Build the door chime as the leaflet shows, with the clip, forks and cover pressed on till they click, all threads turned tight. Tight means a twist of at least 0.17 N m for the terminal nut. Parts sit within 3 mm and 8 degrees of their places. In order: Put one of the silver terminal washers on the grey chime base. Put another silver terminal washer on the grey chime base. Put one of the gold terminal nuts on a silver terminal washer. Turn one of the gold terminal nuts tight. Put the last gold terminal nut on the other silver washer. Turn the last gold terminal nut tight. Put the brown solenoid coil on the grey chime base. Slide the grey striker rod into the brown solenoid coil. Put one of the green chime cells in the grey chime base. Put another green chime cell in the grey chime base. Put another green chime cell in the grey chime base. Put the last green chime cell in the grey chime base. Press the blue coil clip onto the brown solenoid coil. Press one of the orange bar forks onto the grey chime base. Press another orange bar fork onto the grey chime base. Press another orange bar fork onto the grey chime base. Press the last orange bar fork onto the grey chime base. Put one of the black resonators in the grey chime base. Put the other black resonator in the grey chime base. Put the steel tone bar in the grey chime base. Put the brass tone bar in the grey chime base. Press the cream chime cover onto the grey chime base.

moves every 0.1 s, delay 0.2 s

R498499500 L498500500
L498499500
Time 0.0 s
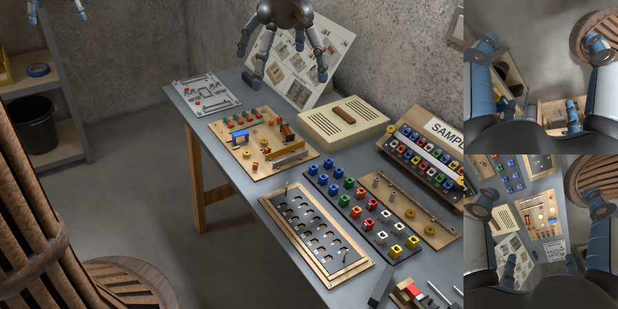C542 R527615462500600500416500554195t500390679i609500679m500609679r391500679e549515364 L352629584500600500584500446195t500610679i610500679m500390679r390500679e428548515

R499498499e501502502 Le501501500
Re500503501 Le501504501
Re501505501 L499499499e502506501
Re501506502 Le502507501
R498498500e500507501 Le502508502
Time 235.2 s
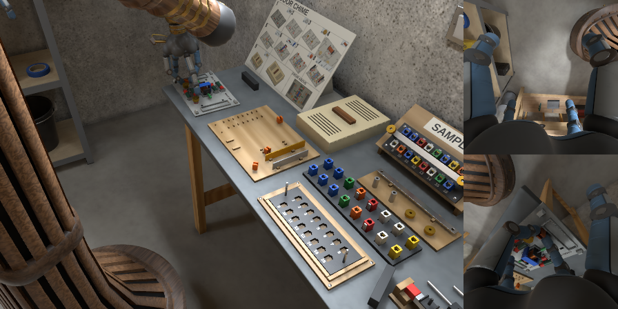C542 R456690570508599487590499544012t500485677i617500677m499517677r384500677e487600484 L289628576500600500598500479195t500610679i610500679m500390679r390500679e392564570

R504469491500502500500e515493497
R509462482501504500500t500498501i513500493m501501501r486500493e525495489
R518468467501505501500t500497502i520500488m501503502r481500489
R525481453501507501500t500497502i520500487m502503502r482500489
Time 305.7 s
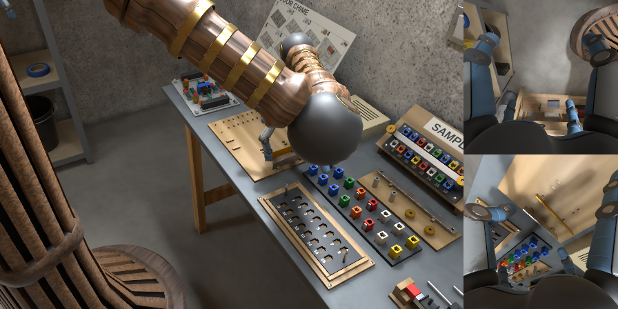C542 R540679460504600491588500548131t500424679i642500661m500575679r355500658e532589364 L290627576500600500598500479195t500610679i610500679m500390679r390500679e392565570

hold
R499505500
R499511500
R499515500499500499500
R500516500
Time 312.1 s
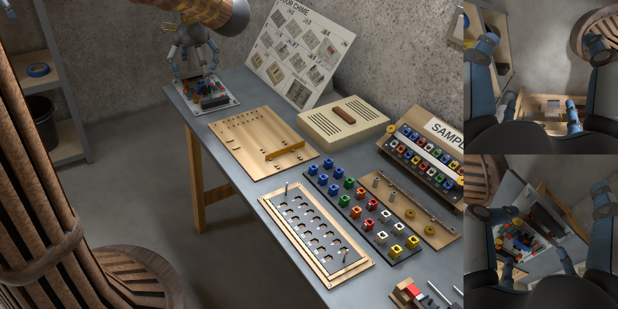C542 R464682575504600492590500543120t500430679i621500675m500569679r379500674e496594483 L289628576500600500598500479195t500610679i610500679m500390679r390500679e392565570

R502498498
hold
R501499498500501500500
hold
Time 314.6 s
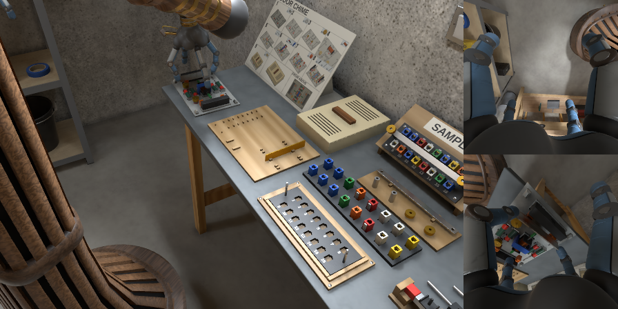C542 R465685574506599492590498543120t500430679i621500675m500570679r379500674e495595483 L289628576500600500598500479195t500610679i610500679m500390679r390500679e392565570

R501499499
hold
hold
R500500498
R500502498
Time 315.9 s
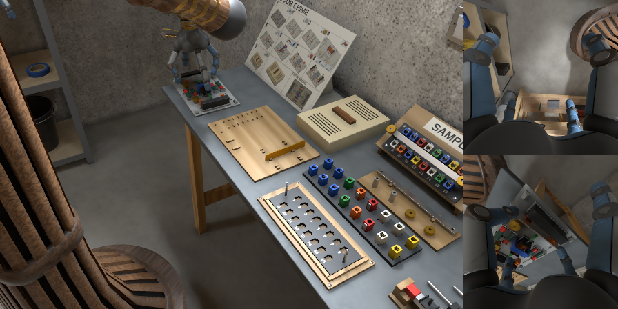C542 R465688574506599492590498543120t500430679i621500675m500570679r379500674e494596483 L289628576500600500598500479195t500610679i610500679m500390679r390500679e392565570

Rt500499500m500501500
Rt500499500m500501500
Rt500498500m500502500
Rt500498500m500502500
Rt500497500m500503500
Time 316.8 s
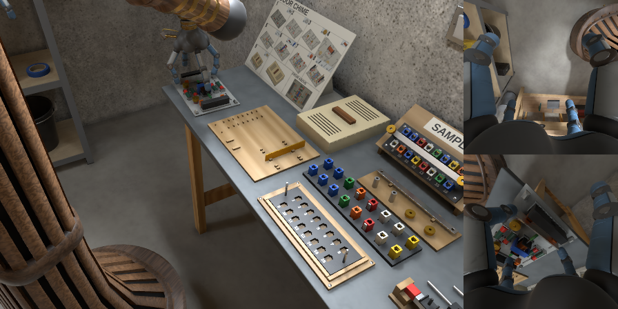C542 R465688574506599492590498543128t500426679i625500672m500574679r375500672e494596483 L289628576500600500598500479195t500610679i610500679m500390679r390500679e392565570

R507473490i510500492r490500492e516492495
R514466481t500497500i507500495m500503500r492500494e526494486
R524473466t500492500i504500497m500508500e534501473
R532485454499499501500t500490500m500510500r498500498e537507461
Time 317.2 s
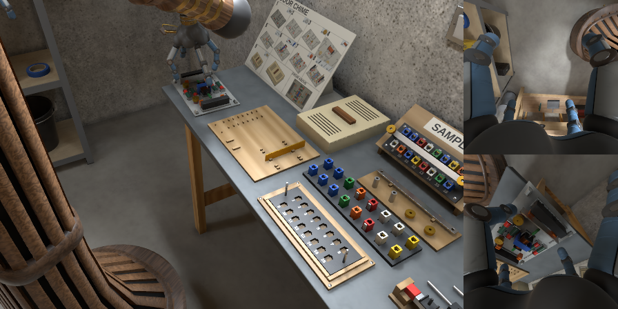C542 R465681573506600492590498543129t500426679i642500661m500574679r359500662e498594481 L289628576500600500598500479195t500610679i610500679m500390679r390500679e392565570

R536494449499499501500e534511455
R537499449e531510453
R536501449499499500500r499500499e528509452
R536500449499499501500e525507450
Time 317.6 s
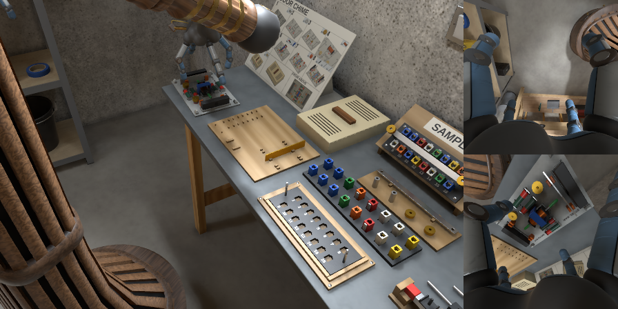C542 R478673556506600493590498544148t500416679i646500658m500583679r355500658e514597464 L290627576500600500598500479195t500610679i610500679m500390679r390500679e392564570

R537500449e523505449
R537500449e521503449
R537500448499499500500e518501449
R537500448e516498448
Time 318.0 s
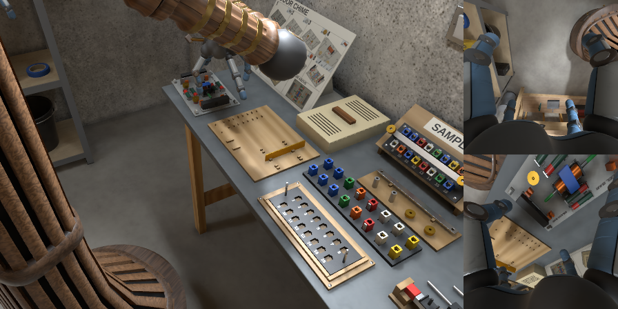C542 R493673534505600494590498545150t500415679i645500658m500584679r354500657e526600440 L289628576500600500598500479195t500610679i610500679m500390679r390500679e392564570

R536500449499499501500e513496448
R536500449e511494448
R537500449e508493448
R537500449499499501500e506491449
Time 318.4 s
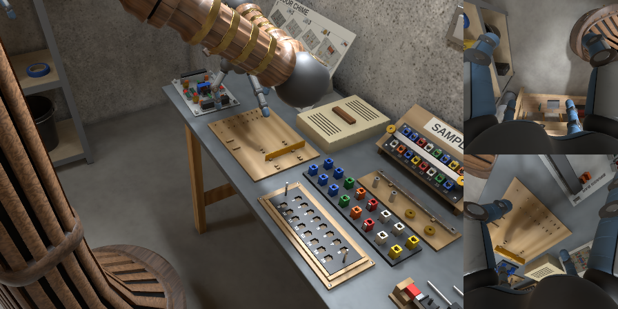C542 R509673512504600494589499546150t500415679i645500658m500584679r354500657e533600415 L289627576500600500598500479195t500610679i610500679m500390679r390500679e392565570

R536500449e504489450
R536500450e502487452
R533502453499500500500e499488456
R530505457e497490462
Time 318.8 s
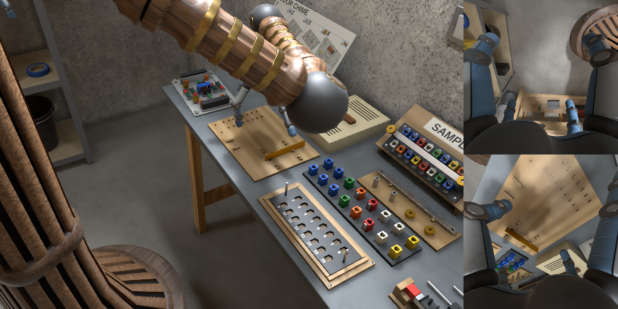C542 R525673489504600494588500547150t500415679i645500658m500584679r354500657e535596390 L290628576500600500598500479195t500610679i610500679m500390679r390500679e392565570

R520511471
R510513485
R503509495
hold
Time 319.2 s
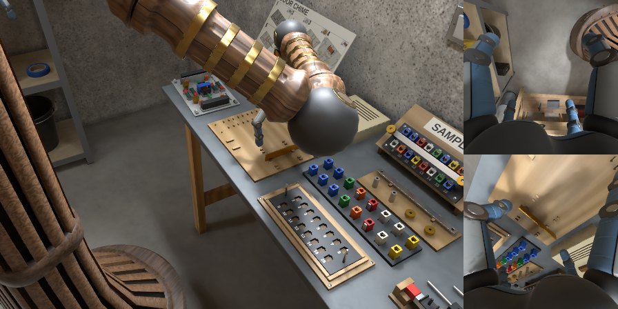C542 R537676471503600494588500547150t500415679i645500658m500584679r354500657e533592372 L290627575500600500598500479195t500610679i610500679m500390679r390500679e392565570

R499499500500499500500
hold
R499499499
hold
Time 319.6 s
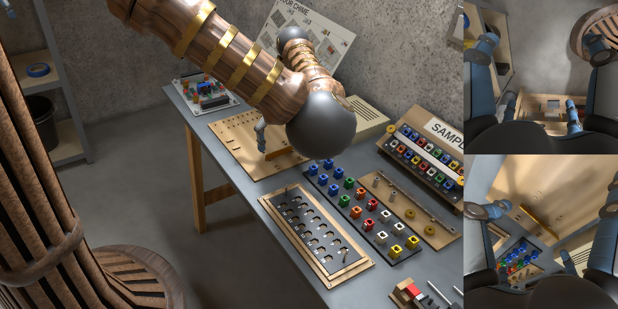C542 R538679470503600494588500548150t500415679i645500658m500584679r354500657e532593371 L290627576500600500598500479195t500610679i610500679m500390679r390500679e392565570

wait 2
R498500500
hold
R499499500
hold
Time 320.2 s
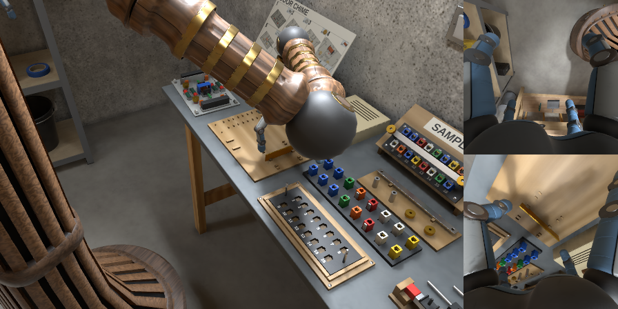C542 R538679470503600494588500548150t500415679i645500658m500584679r354500657e532593371 L290627576500600500598500479195t500610679i610500679m500390679r390500679e392565570

hold
R499505499
R499511500
R499514500
R500515500
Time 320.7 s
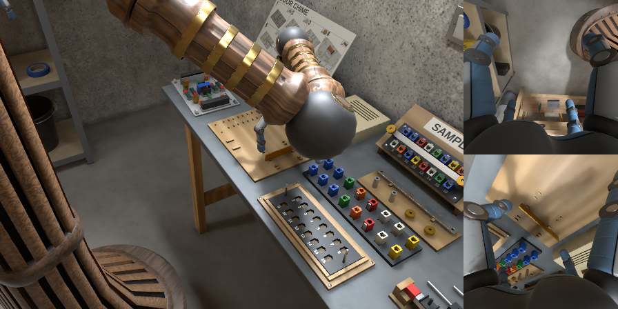C542 R538680470503600494588500548150t500415679i645500658m500584679r354500657e532594372 L290627576500600500598500479195t500610679i610500679m500390679r390500679e392565570

R499513499
R499508499
R500504499
hold
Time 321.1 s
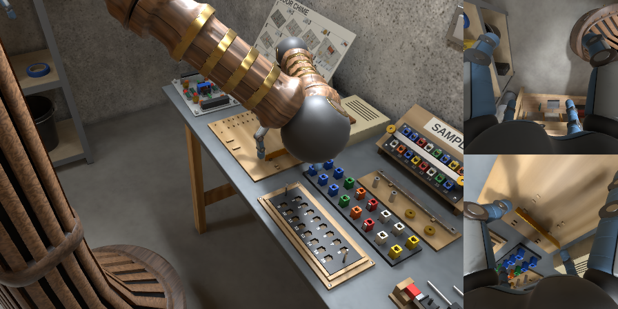C542 R538686471503600493588501548150t500415679i645500658m500584679r354500657e531596372 L290627576500600500598500479195t500610679i610500679m500390679r390500679e392565570

hold
Rt500504500m500498500
Rt500506500m500496500
Rm500496500
Rm500495500
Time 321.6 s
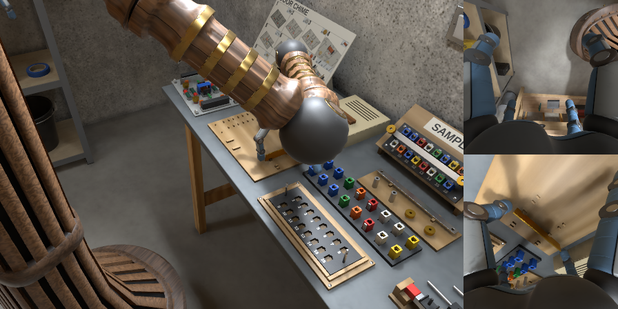C542 R538687471503600494588500548149t500416679i645500658m500584679r354500657e530597373 L290627576500600500598500479195t500610679i610500679m500390679r390500679e392565570

Rm500495500
Rt500502500m500501500
Rt500501500m500497500r501500501
Rt500502500i496500503m500495500r505500505
R499498499t500502500i494500505m500493500r507500506
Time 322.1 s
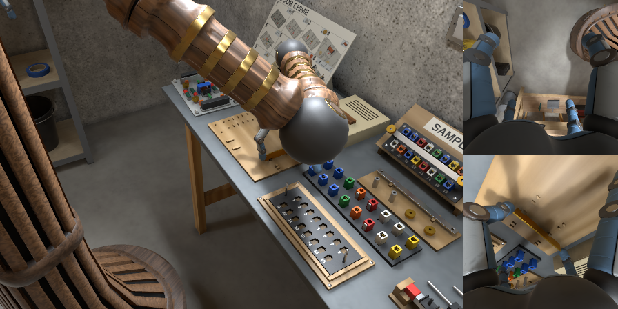C542 R538687471503600494588500548140t500421679i645500658m500580679r354500657e530597372 L290627576500600500598500479195t500610679i610500679m500390679r390500679e392565570

R499496499t500503500i494500505m500493500r508500506
R499494500t500504500r506500505
R499489500i500499500r508500505e504494502
R499485499i501500499e505492502
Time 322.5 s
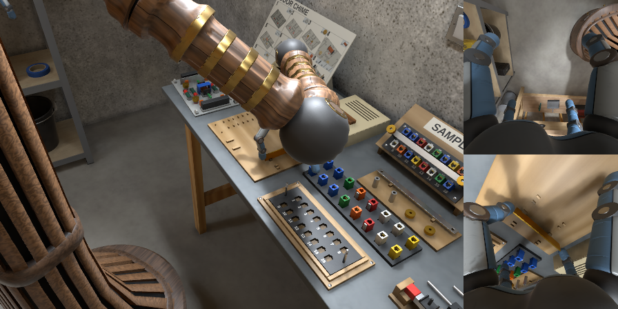C542 R538687470503600494588500548139t500420679i636500666m500578679r362500664e530597372 L290627576500600500598500479195t500610679i610500679m500390679r390500679e392565570

R500489499i501500499r503500502
R499496500r503500502
hold
hold
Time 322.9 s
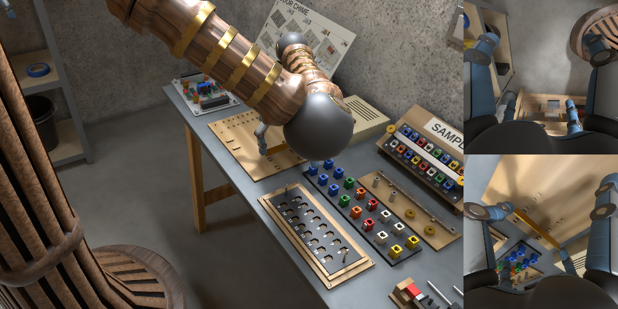C542 R538682470503600494588500548138t500420679i633500668m500578679r368500668e532594372 L290627576500600500598500479195t500610679i610500679m500390679r390500679e392564570

R495489504500495500500
R489480510500487500500
R478482523500473500500
R468489535500461500500e521483539
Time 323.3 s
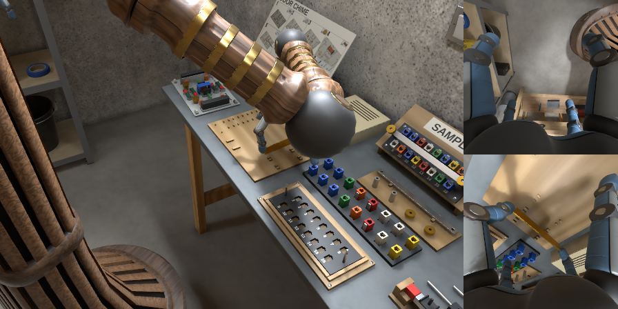C542 R537679472503600494585500553138t500420679i633500669m500578679r371500670e532593373 L290627576500600500598500479195t500610679i610500679m500390679r390500679e392565570

R465495539500455500500e521481546
R467497538501453500500e517481546
R469499534501452501500e513482544
R470499532500452501500e511482544
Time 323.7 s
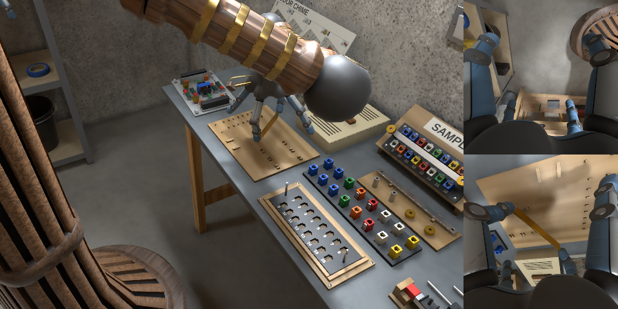C542 R524676487506600497540500592138t500420679i633500669m500578679r371500670e541586387 L290627576500600500598500479195t500610679i610500679m500390679r390500679e392565570

R471498531500453501500e508482545
R471498531501453501500e506480545
R472499531501453501500
R472499531500453501500
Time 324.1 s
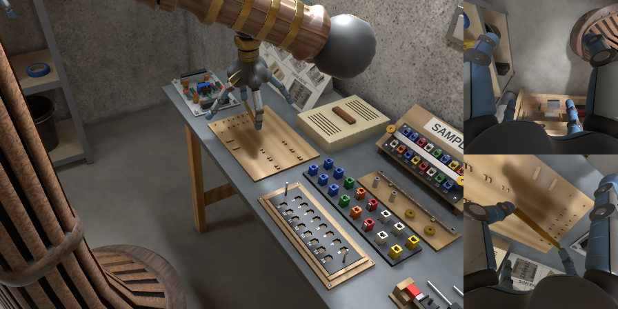C542 R512676502506600501467501595138t500420679i633500669m500578679r371500670e546578406 L290627576500600500598500479195t500610679i610500679m500390679r390500679e392565570

R472499531500452501500
R471499532500452501500e494483549
R470499534500453501500e490484551
R468499536500453500500e485487552
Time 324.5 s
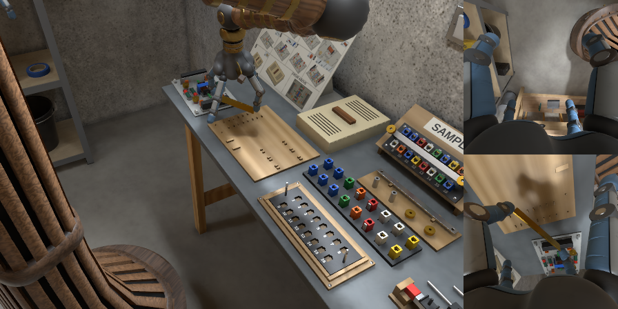C542 R498676519502600504408500539138t500420679i633500669m500578679r371500670e546567432 L290628576500600500598500479195t500610679i610500679m500390679r390500679e392565570

R467502537500455500500e481491551
R468506535500460501500e478497547
R478511524501471501500e482503532
R489514511501483500500
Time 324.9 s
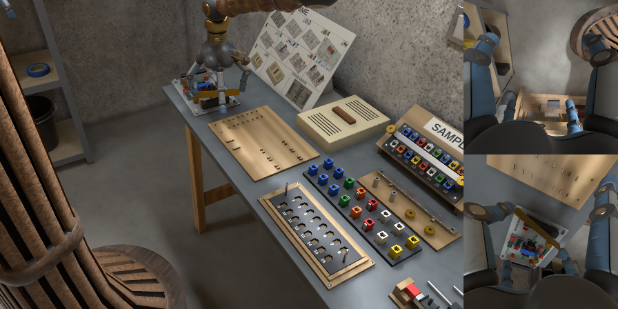C542 R484677536498600503404499472138t500420679i633500669m500578679r371500670e538563455 L289628576500600500598500479195t500610679i610500679m500390679r390500679e392565570

R497510502501493500500
hold
R501499498501500500500
hold
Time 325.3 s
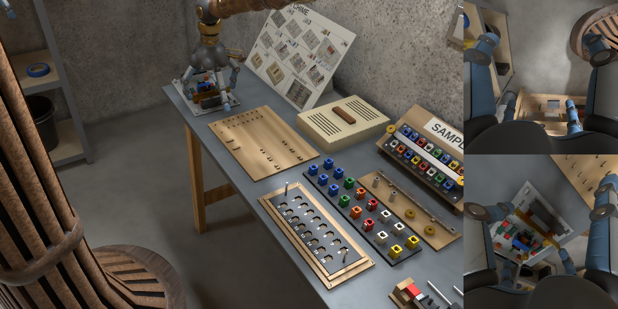C542 R481682539498600503410499457138t500420679i633500669m500578679r371500670e535565460 L289628576500600500598500479195t500610679i610500679m500390679r390500679e392565570

hold
R501501499
R502502498
R502504498
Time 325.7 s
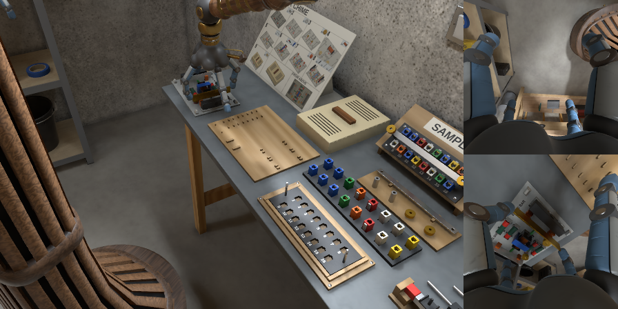C542 R481682539498600503410500457138t500420679i633500669m500578679r371500670e535565459 L289628576500600500598500479195t500610679i610500679m500390679r390500679e392565570

R501505498
R500503498
hold
hold
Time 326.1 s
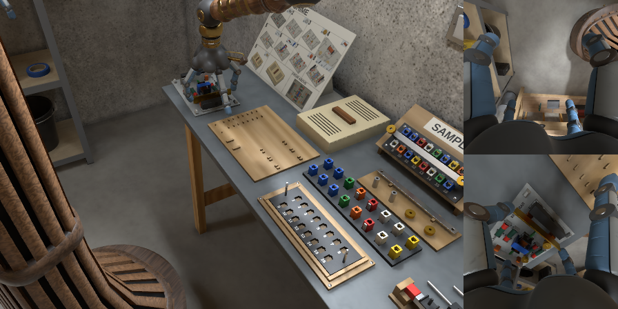C542 R481684539498600503410500457138t500420679i633500669m500578679r371500670e535566459 L289628576500600500598500479195t500610679i610500679m500390679r390500679e392565570

hold
hold
R501499498
hold
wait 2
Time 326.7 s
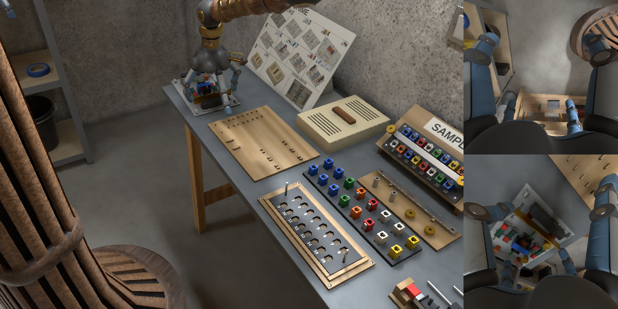C542 R482684539498600503410500457138t500420679i633500669m500578679r371500670e535566459 L289628576500600500598500479195t500610679i610500679m500390679r390500679e392565570

R500500498
R500502498
R500504499
R500506499
hold
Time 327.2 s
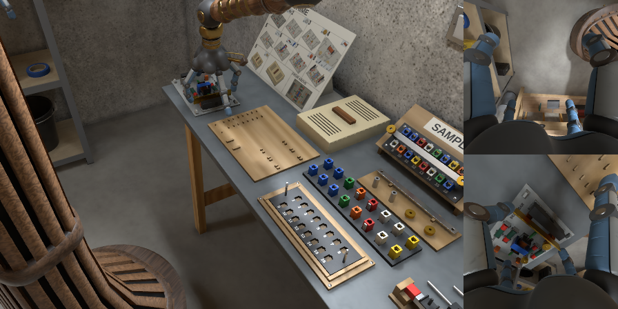C542 R482685539498600503410500457138t500420679i633500669m500578679r371500670e535567459 L289628576500600500598500479195t500610679i610500679m500390679r390500679e392565570

hold
hold
Rt500502500i502500499m500497500
Rt500501500i501500500m500500501
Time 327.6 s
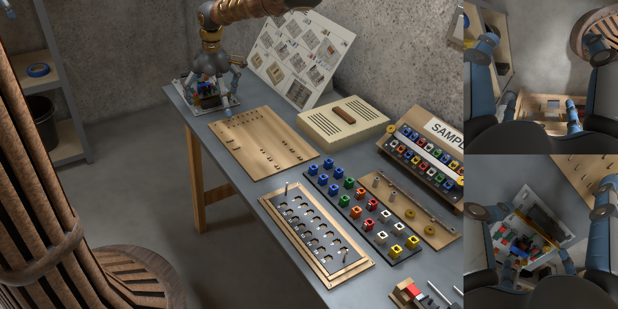C542 R482687539498600503410500457138t500420679i633500669m500578679r371500670e535568459 L289628576500600500598500479195t500610679i610500679m500390679r390500679e392565570

Rt500499500m500501500
Rt500498500m500501500
Rt500497500m500502500
Rt500497500m500502500
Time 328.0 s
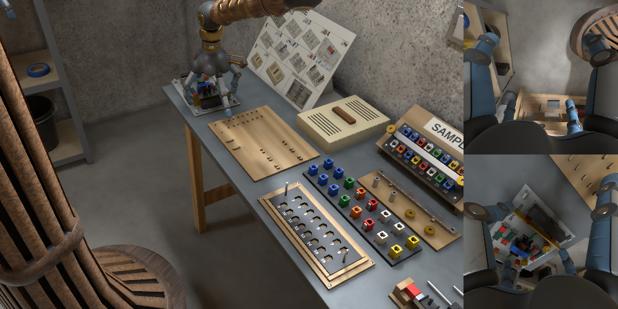C542 R482687539498600503410500457140t500420679i633500668m500580679r371500670e535568459 L289628576500600500598500479195t500610679i610500679m500390679r390500679e392565570

hold
Ri507500495m500502500r492500495
R500498499i510500492r488500491
R500494498i510500492r487500491
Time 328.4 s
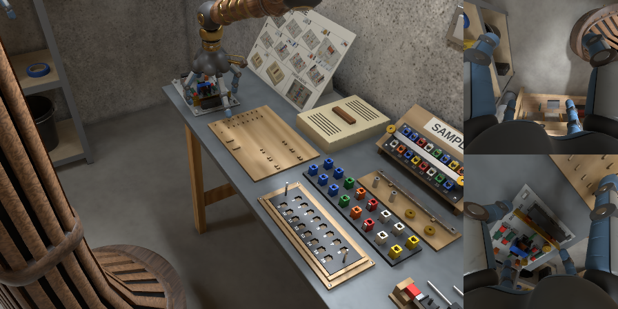C542 R482686539498600503410500457146t500417679i632500669m500582679r371500670e535568459 L289628576500600500598500479195t500610679i610500679m500390679r390500679e392565570

R500488498i509500493r491500493
R500483499i505500496r494500495
R500481499i504500496
R500482498e502488503
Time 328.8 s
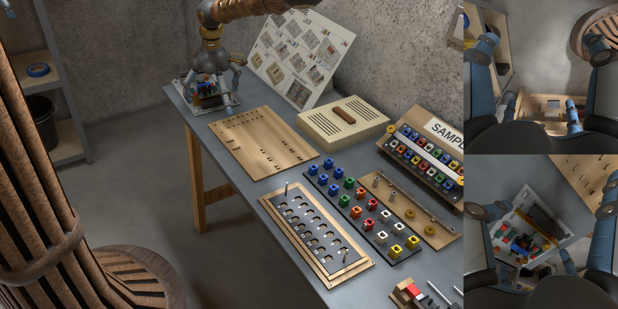C542 R482684539498600504410500457147t500416679i642500662m500583679r357500660e535566459 L289628576500600500598500479195t500610679i610500679m500390679r390500679e392565570

R500487498e501491503
R500494499
hold
hold
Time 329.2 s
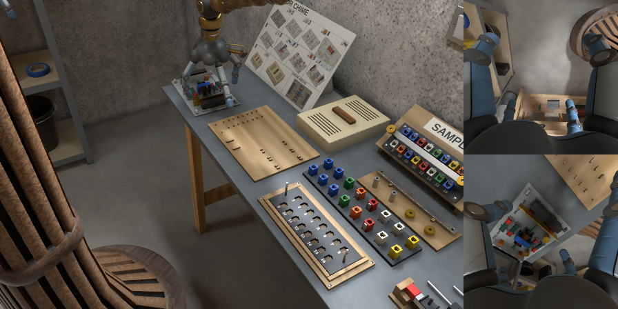C542 R481677539498600504410500457147t500416679i645500658m500583679r354500658e537561459 L289628576500600500598500479195t500610679i610500679m500390679r390500679e392565570

hold
Rt500499500i499500501m500502500r501500501
Rt500492502i490500508m500508501r510500508
Rt500483502i478500516m500517501r522500516
Rt500478500i470500518m500522500r530500518
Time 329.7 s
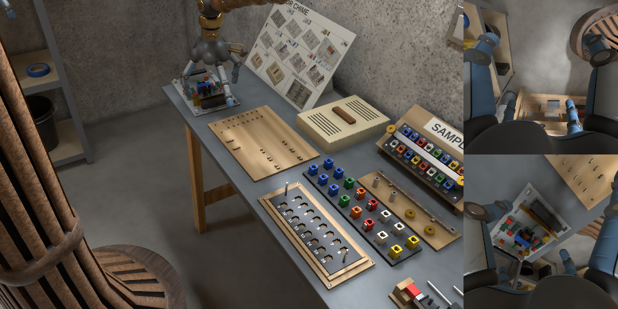C542 R482677539498600503410500457149t500416679i645500658m500584679r355500658e537561458 L289628576500600500598500479195t500610679i610500679m500390679r390500679e392565570

Rt500485499i474500513m500518498r526500513
Rt500490498
Rt500496499
Rt500499500m500501500
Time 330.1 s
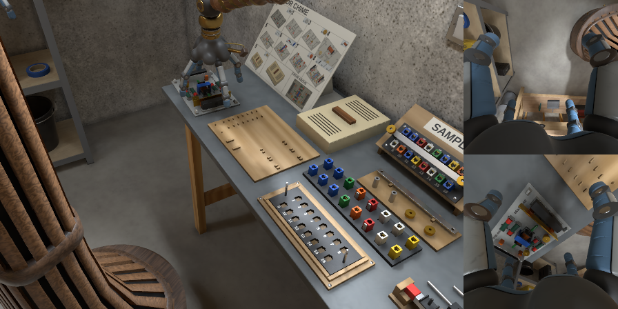C542 R482677539498600503410500457194t500393680i616500677m500606680r384500677e537561458 L289628576500600500598500479195t500610679i610500679m500390679r390500679e392565570

Rt500501500
R505499496500501500500t500507500i493500500m500494500r506500500
R513498491500504500500t500512500i488500500m500488500r512500500
R525497483500510500500t500511500i488500500m500488500r512500500
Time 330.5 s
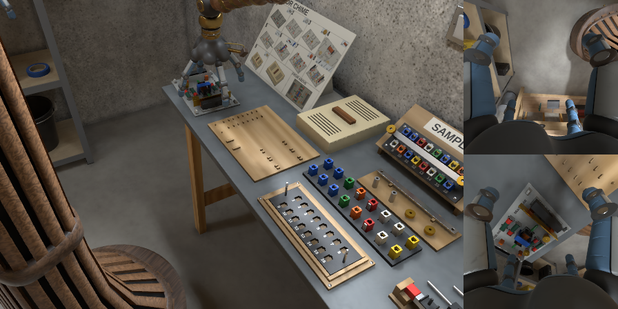C542 R482677539498600503410500457195t500390679i610500679m500610679r390500679e537561458 L289628576500600500598500479195t500610679i610500679m500390679r390500679e392565570

R537496475500516500500t500508500i488500500m500489500r511500500
R546495470500521500500t500505500i488500500m500489500r512500500e519495461
R551495467499526500500t500505500i488500500m500489500r512500500e518494459
R552495467499529500500t500506500i488500500m500489500r511500500e516497456
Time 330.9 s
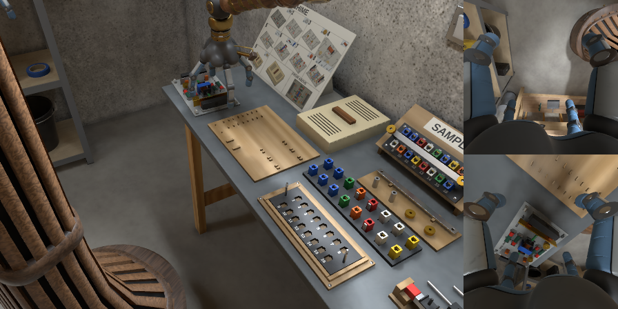C542 R495675531499600504403500475170t500404679i593500679m500594679r406500679e545560443 L289628576500600500598500479195t500610679i610500679m500390679r390500679e392564570

R552496468499530500500t500508499i488500500m500489500r512500500e513499456
R553495469499531500500t500508499i488500500m500489500r512500500e510499459
R553495471498532500500t500509500i488500500m500488500r512500500e507500463
R555495473499532500500t500509500i488500500m500488500r512500500e505500466
